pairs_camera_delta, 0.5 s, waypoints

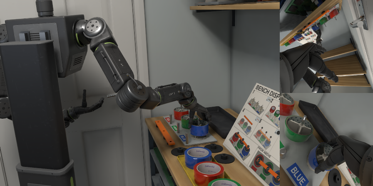R 267 141 1434, 7 96 27, 88 -19 44, 80, tips 13 -7 104, 18 85 105, 3 86 105, -11 83 102, -23 81 89. L -227 12 1531, 39 -91 -9, -90 -40 15, 81, tips 13 10 103, 18 -89 104, 3 -90 105, -11 -90 102, -24 -88 86. Base. Camera 607, -7 -96 -27

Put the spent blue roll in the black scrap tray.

R: position x=+3 y=-81 z=-19 rotation rx=+0.1 ry=+0.0 rz=-0.4 grip=-15 thumb thumb_x=-1 thumb_y=+20 thumb_z=+3 index index_x=-1 index_y=-10 index_z=+2 middle middle_x=+0 middle_y=-4 middle_z=+0 ring ring_x=+0 ring_y=-2 ring_z=+0 little little_x=+0 little_y=+0 little_z=+0 | L: position x=+0 y=+0 z=+0 rotation rx=-0.1 ry=+0.0 rz=+0.0 thumb thumb_x=+0 thumb_y=+0 thumb_z=+0 | base forward=+0 left=+0 turn_left=+0.0
